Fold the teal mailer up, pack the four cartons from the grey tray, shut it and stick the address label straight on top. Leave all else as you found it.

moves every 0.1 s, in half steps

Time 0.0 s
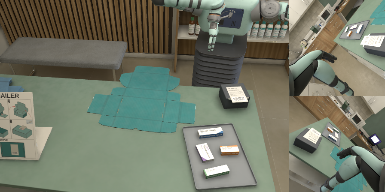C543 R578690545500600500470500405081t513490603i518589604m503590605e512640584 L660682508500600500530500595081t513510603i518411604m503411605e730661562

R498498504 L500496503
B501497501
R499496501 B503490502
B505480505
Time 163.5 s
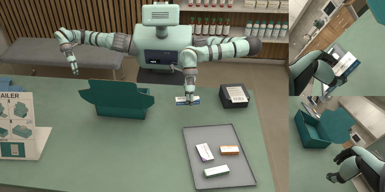C543 R399715529509597476535475410035t513515604i518563605m504563605e390714623 L536715470500600494495506600029t513483604i518442605m503442605e610668506

L399492577494508500500
L397496571494508500500
L393498561496508501500
L386498542494510503500
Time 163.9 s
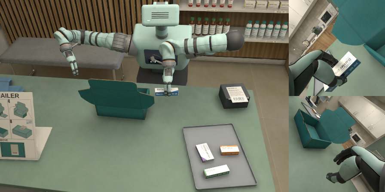C543 R398715529509597476535475410035t513515604i518563605m504563605e390714623 L516715484500600490501510600029t513483604i518442605m503442605e586658502

L382498519491512502500
L381500498490514501500
L380500485490514501500e399534485
L392504480490512504500e411542486
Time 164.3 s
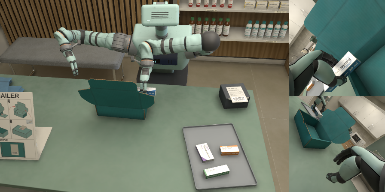C543 R398715529509597476535475410035t513515604i518563605m504563605e390714623 L489715486500599484509516598029t513483604i518442605m503442605e561659500

L417516484493510504500
L448518491494508503500
L480508496
hold
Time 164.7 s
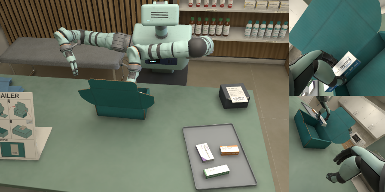C543 R398715529509597476535475410035t513515604i518563605m504563605e390714623 L473718483498598480515521597029t513483604i518442605m503442605e550665499

L504498499
hold
L501512501
L501544501
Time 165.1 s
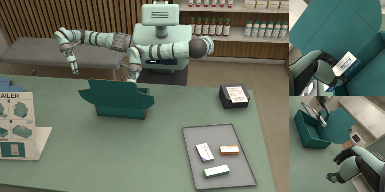C543 R398715529509597476535475410035t513515604i518563605m504563605e390714623 L473720483497598479515521597029t513483604i518442605m503442605e550665499

L504572502
L504586502
L503580503
L503560503
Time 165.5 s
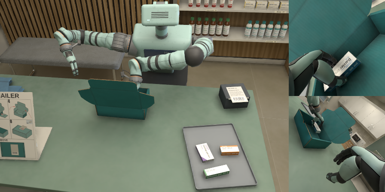C543 R398715529509597476535475410035t513515604i518563605m504563605e390714623 L473738483497598479515521597029t513483604i518442605m503442605e546674496

L503534503
L503512503
hold
hold
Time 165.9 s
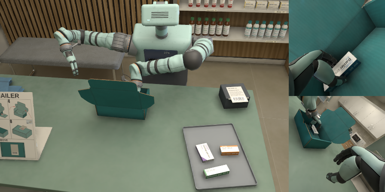C543 R398715529509597476535475410035t513515604i518563605m504563605e390714623 L473743483497598479515521597029t513483604i518442605m503442605e545677495

L501496501
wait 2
L503496500
hold
L504496502
hold
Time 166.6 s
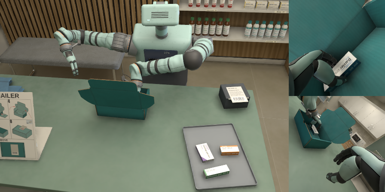C543 R398715529509597476535475410035t513515604i518563605m504563605e390714623 L473742483497598479515521597029t513483604i518442605m503442605e546677495

hold
L501496501t501490499i499506499m500504499
Lt500499500i500501500m500501500
Lt500501500i500499500m500499500
Lt500501500i500498500m500498500
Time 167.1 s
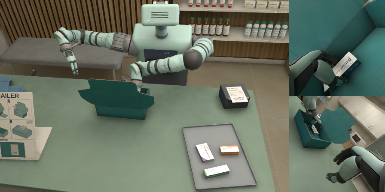C543 R398715529509597476535475410035t513515604i518563605m504563605e390714623 L473742483497598479515521597031t513485605i518441605m503441606e546677495

Lt500501500i500498500m500497500
Lt500502500i500497500m500497500
Lt500504500i500496500m500495500
Lt500503500i500497500
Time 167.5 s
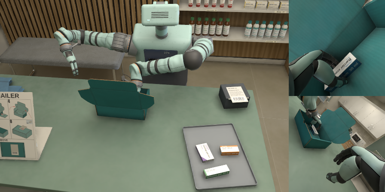C543 R398715529509597476535475410035t513515604i518563605m504563605e390714623 L473742483497598479515521597037t513487605i518438605m503438606e546677495

Lt500501500
Lm500498500
hold
Lm500499499
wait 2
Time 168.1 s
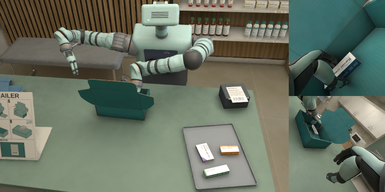C543 R398715529509597476535475410035t513515604i518563605m504563605e390714623 L473742483497598479515521597040t513488605i518436605m503435605e546677495

L501494501
Lm500501500
L503480503
L503448503
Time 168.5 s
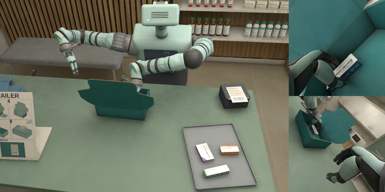C543 R398715529509597476535475410035t513515604i518563605m504563605e390714623 L473739483497598479515521597040t513488605i518436605m503435605e546676495

L504418502t500499500i500499500m500499501
L504400502
L521406505i500499500e532458511
L558428512506496500500i500499500
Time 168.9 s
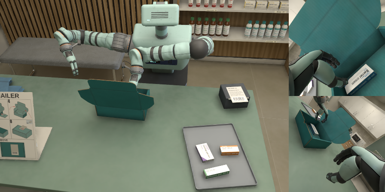C543 R398715529509597476535474410035t513515604i518563605m504563605e390714623 L477720483497598480515520597040t513488605i518435605m503434606e552666498

L591456516508494500500
L611480520510492499500
L622496518511490498500
L624502508511490498500
